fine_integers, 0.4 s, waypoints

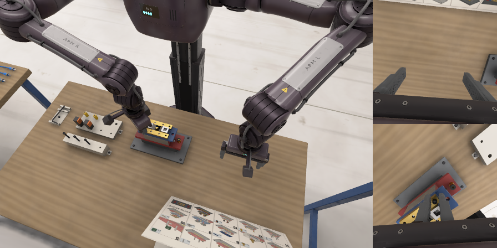R 403 -7 150, 0 -1 -100, -56 -83 1, 15. L 423 361 172, 0 0 -100, 1 -100 0, 110. Base. Camera 709 287 857, -46 -18 -87, -31 95 -3
40309,-682,14966,29958,-9258,35,1474,42304,36138,17221,31405,96,-26,11000,0,0,0

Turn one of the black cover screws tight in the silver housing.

40377,-78,15011,31083,3977,36,0,42343,36141,17245,31420,256,-6,11000,10,-15,11
